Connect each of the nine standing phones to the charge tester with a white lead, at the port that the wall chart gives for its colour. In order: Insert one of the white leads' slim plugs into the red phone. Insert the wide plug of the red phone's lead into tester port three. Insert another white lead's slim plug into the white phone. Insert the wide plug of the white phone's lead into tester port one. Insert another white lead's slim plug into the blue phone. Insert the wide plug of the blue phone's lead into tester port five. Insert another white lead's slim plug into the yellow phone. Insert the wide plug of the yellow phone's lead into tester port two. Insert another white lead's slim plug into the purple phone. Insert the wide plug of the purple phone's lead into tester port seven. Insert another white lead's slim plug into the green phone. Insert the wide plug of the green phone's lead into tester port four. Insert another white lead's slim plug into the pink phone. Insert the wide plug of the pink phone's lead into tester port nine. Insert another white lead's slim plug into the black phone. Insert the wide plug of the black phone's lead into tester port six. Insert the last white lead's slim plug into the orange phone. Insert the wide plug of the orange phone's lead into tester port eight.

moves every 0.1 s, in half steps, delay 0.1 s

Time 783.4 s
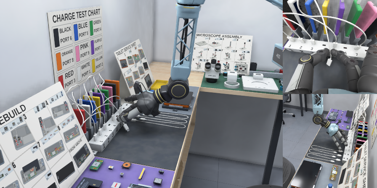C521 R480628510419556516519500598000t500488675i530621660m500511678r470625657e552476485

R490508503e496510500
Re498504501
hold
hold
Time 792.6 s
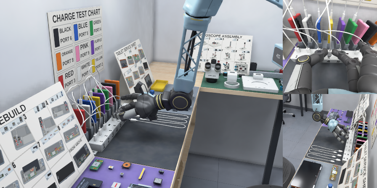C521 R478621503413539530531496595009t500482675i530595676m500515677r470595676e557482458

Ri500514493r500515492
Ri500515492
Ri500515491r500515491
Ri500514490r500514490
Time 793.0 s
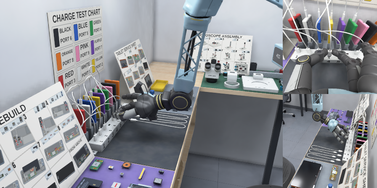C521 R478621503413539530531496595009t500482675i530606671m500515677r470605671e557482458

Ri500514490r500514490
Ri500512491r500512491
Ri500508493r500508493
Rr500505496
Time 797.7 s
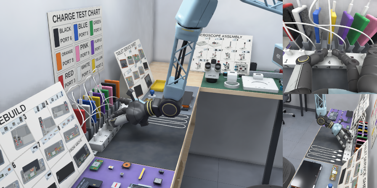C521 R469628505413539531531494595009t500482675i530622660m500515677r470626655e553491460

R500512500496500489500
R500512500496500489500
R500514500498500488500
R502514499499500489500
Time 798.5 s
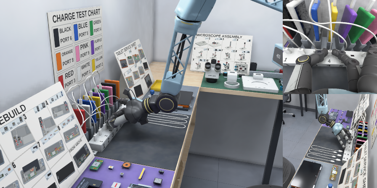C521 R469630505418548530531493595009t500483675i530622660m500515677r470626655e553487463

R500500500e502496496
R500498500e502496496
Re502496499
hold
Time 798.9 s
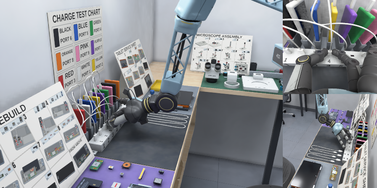C521 R469630505418548530531493595009t500483675i530622660m500515678r470626655e554486462

hold
hold
Rt500496500i500505495m500507500
Rt500494500m500507499
Rt500493500
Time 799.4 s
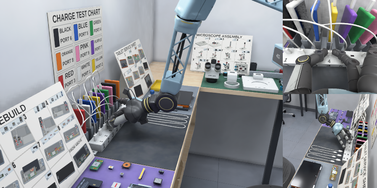C521 R469630505418549530531493595012t500481675i530622660m500517678r470626655e554486462

R500500500499500498500i500505495m500506499
Rt500499500m500503501
Rt500503500i500505495m500501502
Rt500506500i500505495m500494501
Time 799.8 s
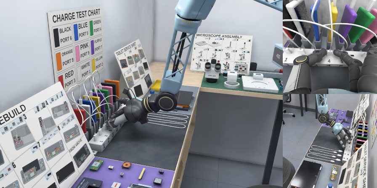C521 R469630505418549530531493595020t500478674i530622659m500521676r470626655e554486463

Rt500509500m500493501
Rt500504501i500505495
Rt500501500i500505495m500498500
Rt500498499
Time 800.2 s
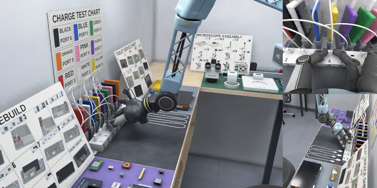C521 R469630505418549530531493595013t500482675i530623658m500518679r470626655e554486463

Rt500497499i500505495
Rt500497499m500499498
Rt500497499m500501498
R502500499t500500499m500503498
R510500497t500501500i500503497
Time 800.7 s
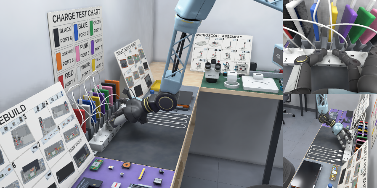C521 R469630505418549530531493595016t500479674i530625656m500518677r470626655e554486463

R519498494t500502501m500501501
R534496490t500501502m500499502
R546492488e511488482
R557490484t500499501e514486476
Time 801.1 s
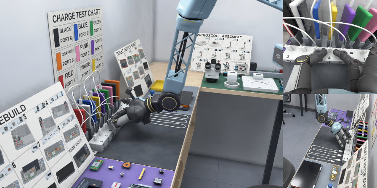C521 R473629504418549530531493595017t500480675i530626656m500520677r470626655e555485462

R559490483
R538494490
hold
hold
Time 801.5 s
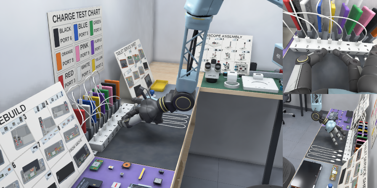C521 R484627501418549529530494595016t500479676i530626656m500519678r470626655e557481458

R498500501
hold
hold
hold
Rt500496502i500502498m500503502
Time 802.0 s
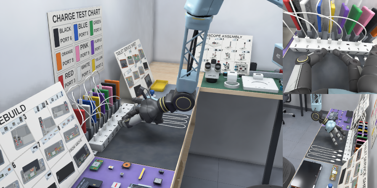C521 R484628501418549530531493595016t500479676i530626656m500519678r470626655e557481458

Rt500481506i500501499m500520505r500499501
Rt500452507i500500499m500539506
Rt500441502i500499500m500558501r500498501
Rt500448496i500501499m500550497r500499501
Rt500466493i500504496m500535493
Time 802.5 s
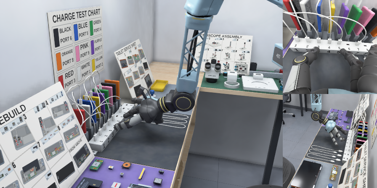C521 R484628501418549530531493595088t500443684i530623659m500554685r470625656e557481458

Rt500482494i500505496m500517494
Rt500490496m500508497
Rt500493497i500502498
Rt500500499m500497500
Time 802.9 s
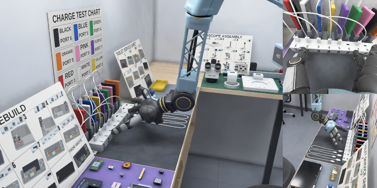C521 R484628501418549530531493595152t500411677i530625657m500589678r470625657e557481458

Rt500505499m500492500
Rt500510500m500489500
Rt500511499m500489499
Rt500510500m500490500
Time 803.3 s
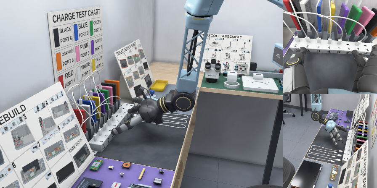C521 R484628501418549530531493595145t500414676i530625657m500582678r470625657e557481458

Rt500508500m500490500
Rt500507500m500490500
Rt500506500m500489500
Rt500507499m500488500
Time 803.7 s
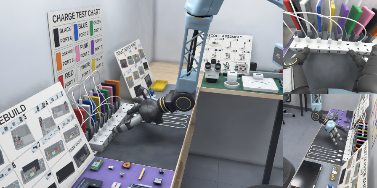C521 R484628501418549530531493595122t500424677i530625657m500570678r470625657e557481458

Rt500507499m500488500
Rt500508499m500488500
Rt500508500m500488500
Rt500509500m500488496
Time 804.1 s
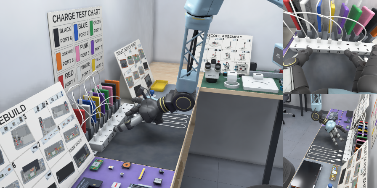C521 R484628501418549530531493595100t500432676i530625657m500556678r470625657e557481458

Rt500509500m500488491
Rt500510500m500489486
Rt500510500m500490486
Rt500510500m500490491
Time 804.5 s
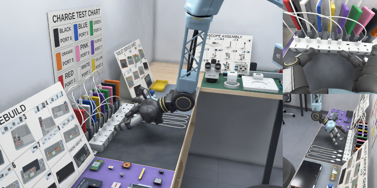C521 R484628501418549530531493595075t500442676i530625657m500540670r470625657e557481458

Rt500510495m500490495
Rt500511490m500490498
Rt500511485m500494499
Rt500510486m500495500
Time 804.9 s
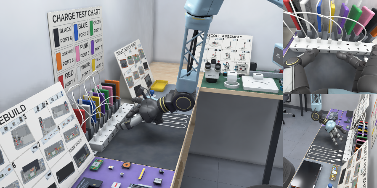C521 R484628501418549530531493595050t500454672i530625657m500528660r470625657e557481458

Rt500510490
Rt500508495
Rt500507499
Rt500506501
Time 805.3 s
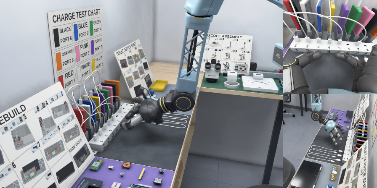C521 R484628501418549530531493595033t500467657i530625657m500523660r470625657e557481458

Rt500506501
Rt500503500i500499501m500497499r500499501
Rt500501500i500499500m500501500r500499500
Rm500499500
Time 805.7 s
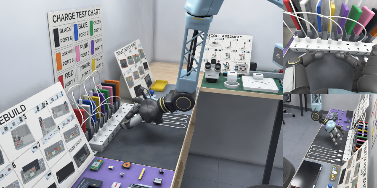C521 R484628501418549530531493595026t500473658i530625657m500522660r470625657e557481458

Rt500501500i500501500m500501500r500500499
Rr500505496
R503498501503492498500m500501500r500505496
R507494501509476495500t500501500
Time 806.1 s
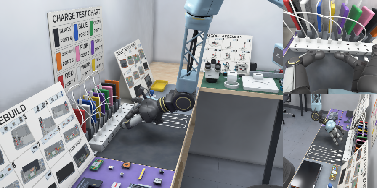C521 R484628501418549530531493595025t500474658i530625656m500522660r470620661e557481458

R510492501511466491500
R513492502510464490500
R511492503513462490500e498486524
R511492503514462492500e498488522
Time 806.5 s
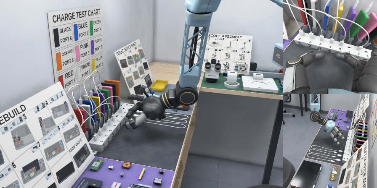C521 R486626501416552516510485598025t500474658i530625657m500523660r470625657e557479462

R510492501514462492500e498488524
R508492502514464492500e498488524
R508494507514464492500e497490523
R510494506515464494500
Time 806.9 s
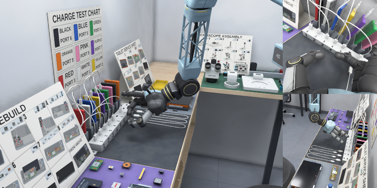C521 R488625501417556499482474595025t500475658i530625657m500523660r470625657e556476466

R508492507515464494500
R507492505516462496500
R506494506518462495500
R507496508518464495500e499498507
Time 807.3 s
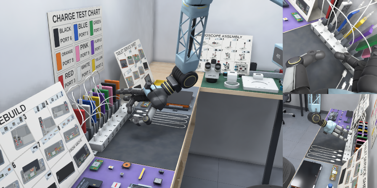C521 R490623502422561485456464582025t500475658i530625657m500523660r470625657e556475470

R505494509517466497500
R505494509517466497500
R506496510519464496500
R506496510520464498500
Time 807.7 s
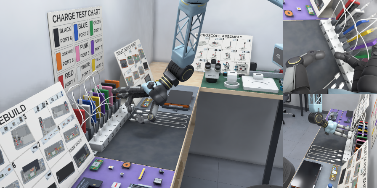C521 R492623503429565474436456562025t500475658i530625657m500523660r470625657e556474471

R506496510518466499500e498506497
R504496511518466499500
R504498511519466501500
R503498514519466501500
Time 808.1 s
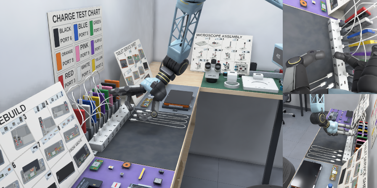C521 R493622505438570466422449536025t500475658i530625657m500523660r470625657e556475471

R503500514521466500500
R503500514522466502500e498512485
R503500514522468502500e499514482
R502500515522468502500e500514484
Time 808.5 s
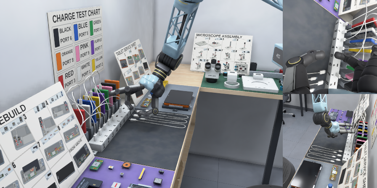C521 R494622508446575462417444507025t500475658i530625657m500523660r470625657e555477470

R501500518522468502500e499514487
R502502520522468502500e498514485
R501504518523468503500e498516485
R501504518523468503500e498516485
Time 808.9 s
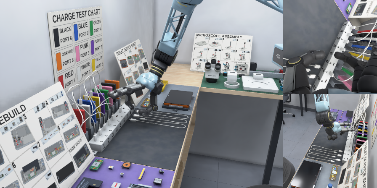C521 R495622512454581463420444478025t500475658i530625657m500523660r470625657e555480467

R500504521523468503500e498520480
R499506523524468502500
R499508523525470500500
R497508523525470500500
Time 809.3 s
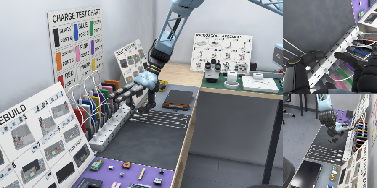C521 R495624516461586467430449450025t500475658i530625657m500523660r470625657e554484463

R499510526525470500500
R499512526525470500500
R496512525526470497500
R496514525525470495500
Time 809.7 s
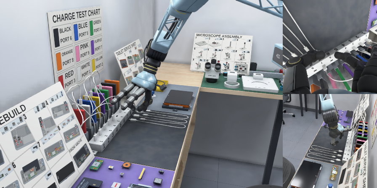C521 R495626522468591475445460427025t500475658i530625657m500523660r470625657e554488459

R495518528527472494500e499542470
R494518526526472492500
R494520522525470488500
R493522520523470484500
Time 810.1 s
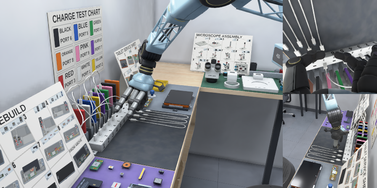C521 R494630527476596486462478410025t500475658i530625657m500523660r470625657e554496453

R495524516520472482500
R496526509516472479500
R497520506512478484500
R498510504505490493500
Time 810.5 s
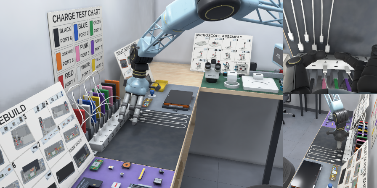C521 R493635531491600497481496402025t500475658i530625657m500523660r470625657e553506450

hold
R500498500500500500500
R500500500
hold
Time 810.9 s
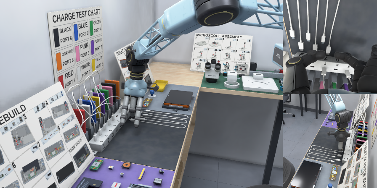C521 R493636532495600499486498401025t500475658i530625657m500523660r470625657e553509450

hold
R497514499500494500500
R497528499500488500500
R497530499500490500500
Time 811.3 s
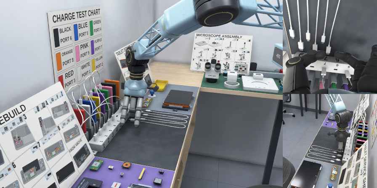C521 R493637532495600499488498401025t500475658i530625657m500523660r470625657e553509450

R500524500
R502514499
R499508498
R498504492
